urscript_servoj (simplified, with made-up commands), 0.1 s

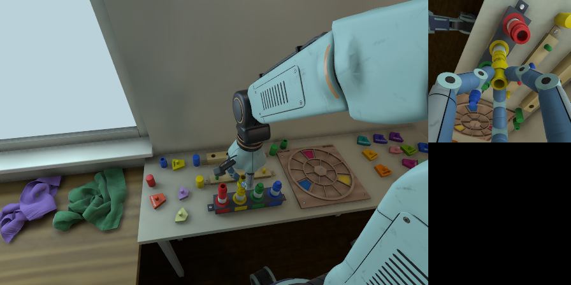R joints 10 -6 132 2 45 8, 289 -50 158, 0 0 -100, 94 -33 0, 15, tips 0 -16 146, 13 8 146, -14 8 146. Torso joints 234. Base. Camera 44 173 661, 59 -32 -74, -47 -88 0
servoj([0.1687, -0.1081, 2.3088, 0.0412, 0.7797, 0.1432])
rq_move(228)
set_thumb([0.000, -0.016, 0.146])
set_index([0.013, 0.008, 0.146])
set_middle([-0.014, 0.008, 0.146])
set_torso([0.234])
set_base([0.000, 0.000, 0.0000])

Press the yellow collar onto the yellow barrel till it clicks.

servoj([0.1672, -0.0958, 2.3198, 0.0350, 0.7597, 0.1485])
rq_move(255)
set_thumb([0.000, 0.000, 0.138])
set_index([-0.007, -0.004, 0.133])
set_middle([0.006, -0.003, 0.134])
set_base([0.000, 0.000, -0.0001])
